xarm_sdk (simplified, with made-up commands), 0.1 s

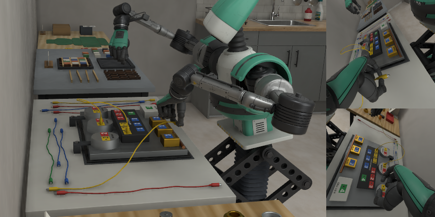R 405 -373 263, -14 -15 -98, 35 92 -19, 12, tips 17 28 106, 18 66 108, 6 44 74, -10 40 66, -21 39 60. L 330 165 166, -8 -2 -100, -21 98 0, 1, tips 18 -34 106, 20 -56 108, 7 -45 63, -10 -43 56, -22 -41 52. Base. Camera 753 1622 680, -24 -93 -29, -97 24 4
right.set_servo_cartesian([404.8, -373.0, 262.9, -168.8, -4.1, 158.1])
right.set_gripper_position(103)
right.move_thumb(17.4, 28.2, 105.9)
right.move_index(17.7, 66.2, 107.9)
right.move_middle(6.5, 43.6, 74.2)
right.move_ring(-9.7, 40.1, 66.0)
right.move_little(-21.0, 38.7, 59.6)
left.set_servo_cartesian([330.3, 165.0, 165.7, -179.7, -4.6, -167.6])
left.set_gripper_position(8)
left.move_thumb(18.1, -34.3, 106.1)
left.move_index(19.7, -55.7, 107.8)
left.move_middle(6.8, -44.7, 63.4)
left.move_ring(-10.0, -43.0, 56.4)
left.move_little(-21.8, -41.4, 51.5)
base.move(0.0, 0.0, 0.0)

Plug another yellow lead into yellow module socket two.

right.set_servo_cartesian([405.0, -373.2, 262.8, -168.9, -4.1, 158.1])
right.set_gripper_position(105)
right.move_thumb(17.4, 28.0, 105.9)
right.move_index(17.0, 66.4, 108.3)
right.move_middle(6.5, 43.7, 73.6)
right.move_ring(-9.7, 40.2, 65.8)
right.move_little(-20.7, 38.7, 59.6)
left.set_servo_cartesian([366.4, 119.7, 191.4, -178.9, 5.8, -162.6])
left.set_gripper_position(5)
left.move_thumb(19.1, -43.3, 102.1)
left.move_index(20.7, -46.7, 102.8)
left.move_middle(6.8, -44.6, 63.4)
left.move_ring(-10.5, -42.8, 57.0)
left.move_little(-21.8, -41.4, 50.5)
base.move(0.0, 0.1, 0.0)
